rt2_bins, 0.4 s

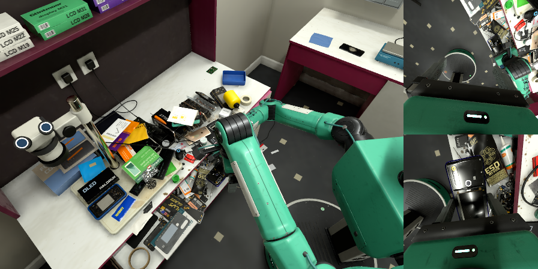R 548 -289 98, 11 11 -99, 71 -70 1, 75. L 570 -101 424, 0 0 -100, 0 -100 0, 110. Camera 663 243 1089, -3 -60 -80, -100 9 -3

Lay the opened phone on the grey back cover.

0 178 180 141 123 128 132 104 128 128 128 128 128 128 0
